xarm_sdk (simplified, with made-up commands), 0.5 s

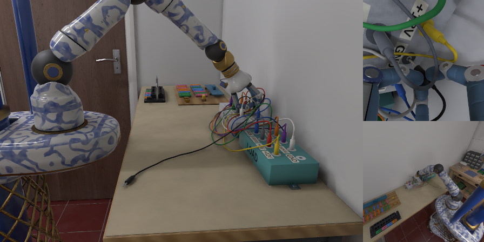R 713 134 942, 61 -1 -79, 79 0 61, 6, tips 0 -9 129, 12 5 133, -11 4 133. Base. Camera 361 -862 1215, 8 95 -31, 100 -8 0
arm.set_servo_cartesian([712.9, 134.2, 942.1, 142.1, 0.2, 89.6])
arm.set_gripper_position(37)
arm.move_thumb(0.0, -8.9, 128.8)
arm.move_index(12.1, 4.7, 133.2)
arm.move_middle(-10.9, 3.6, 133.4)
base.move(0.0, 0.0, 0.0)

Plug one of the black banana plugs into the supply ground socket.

arm.set_servo_cartesian([715.0, 133.6, 935.7, 142.0, 0.2, 89.6])
arm.set_gripper_position(0)
arm.move_thumb(0.0, -8.2, 129.5)
arm.move_index(3.0, 1.5, 127.5)
arm.move_middle(-1.7, 1.2, 127.4)
